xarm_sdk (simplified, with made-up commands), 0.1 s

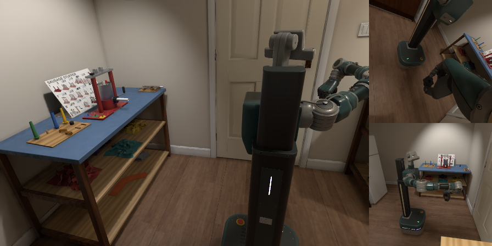R 522 -302 856, -1 0 -100, -75 66 1, 12, tips 15 28 124, 15 66 125, 6 45 63, -10 42 56, -22 42 51. Base. Camera -831 58 1349, 85 31 -43, 32 -95 -7
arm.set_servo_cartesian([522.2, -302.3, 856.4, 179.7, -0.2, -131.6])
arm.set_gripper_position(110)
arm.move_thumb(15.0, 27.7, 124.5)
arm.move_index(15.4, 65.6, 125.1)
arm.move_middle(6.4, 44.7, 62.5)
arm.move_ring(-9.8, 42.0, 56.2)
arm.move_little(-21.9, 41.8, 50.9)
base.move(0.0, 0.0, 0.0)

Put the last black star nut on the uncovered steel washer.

arm.set_servo_cartesian([521.7, -301.7, 863.9, 179.7, -0.2, -131.6])
arm.set_gripper_position(1)
arm.move_thumb(17.0, 46.8, 118.9)
arm.move_index(18.2, 48.4, 119.4)
arm.move_middle(6.4, 44.8, 62.6)
arm.move_ring(-9.9, 42.1, 56.1)
arm.move_little(-21.3, 41.0, 51.3)
base.move(0.1, 0.1, 0.0)
